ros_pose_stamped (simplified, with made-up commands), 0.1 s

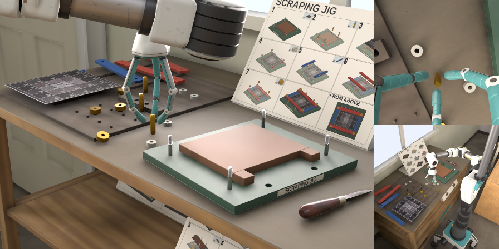R 465 -52 41, 0 1 -100, -71 -71 -1, 30, tips 0 -21 199, 18 11 200, -18 11 200. Base. Camera -222 -1118 508, 55 75 -36, 81 -59 0
pose: {position: {x: 0.4651, y: -0.0524, z: 0.0411}, orientation: {x: -0.924, y: 0.382, z: 0.000, w: 0.003}}
gripper: {position: 0.0298}
thumb: {thumb_x: 0.0000, thumb_y: -0.0214, thumb_z: 0.1993}
index: {index_x: 0.0185, index_y: 0.0108, index_z: 0.1995}
middle: {middle_x: -0.0182, middle_y: 0.0109, middle_z: 0.1995}
base: {forward: 0.0000, left: 0.0000, turn_left: 0.000}

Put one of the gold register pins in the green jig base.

pose: {position: {x: 0.4652, y: -0.0524, z: 0.0412}, orientation: {x: -0.924, y: 0.383, z: 0.000, w: 0.004}}
gripper: {position: 0.0208}
thumb: {thumb_x: 0.0000, thumb_y: -0.0164, thumb_z: 0.1993}
index: {index_x: 0.0145, index_y: 0.0078, index_z: 0.1995}
middle: {middle_x: -0.0142, middle_y: 0.0079, middle_z: 0.1995}
